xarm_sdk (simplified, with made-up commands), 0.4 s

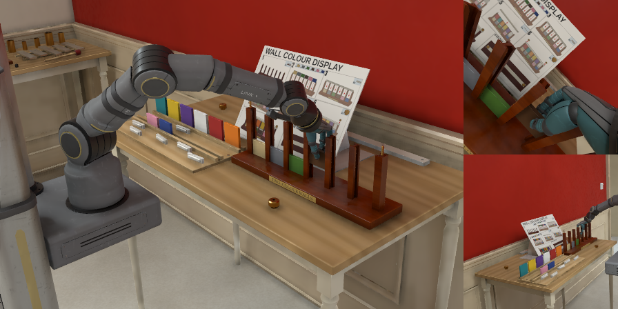R 539 -272 884, 7 4 -100, 100 4 7, 4, tips 12 32 105, 18 49 106, 4 48 106. Base. Camera -407 -1139 1461, 56 72 -41, 78 -63 -5
arm.set_servo_cartesian([539.3, -271.9, 884.4, 176.0, -2.3, 92.4])
arm.set_gripper_position(40)
arm.move_thumb(12.4, 32.1, 104.8)
arm.move_index(17.6, 48.9, 106.0)
arm.move_middle(3.5, 48.2, 105.8)
base.move(0.0, 0.0, 0.0)

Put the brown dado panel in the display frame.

arm.set_servo_cartesian([539.5, -271.3, 839.7, 176.0, -2.2, 92.3])
arm.set_gripper_position(0)
arm.move_thumb(12.9, 40.2, 102.3)
arm.move_index(17.8, 45.9, 105.0)
arm.move_middle(4.1, 44.4, 104.3)
base.move(0.1, 0.2, 0.0)
